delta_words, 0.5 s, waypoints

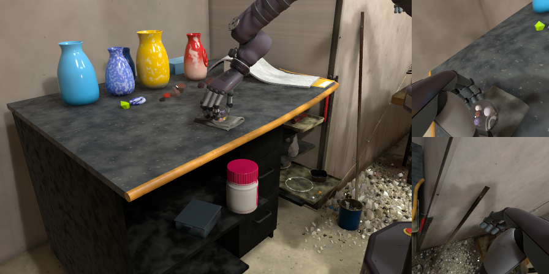R 795 103 1416, 0 100 0, 3 0 100, 114, tips 15 -24 137, 21 109 141, 4 109 141, -13 110 136, -28 111 118. L 28 369 1027, -9 99 15, 86 0 52, 51, tips 15 -7 140, 21 -73 140, 4 -74 141, -13 -65 135, -27 -68 121. Camera 1182, -1 41 91, 100 3 0

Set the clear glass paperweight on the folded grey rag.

R right 0 L up 2 tipaway 0 close 15t501479497i499515497m500510498r500501500l500501500
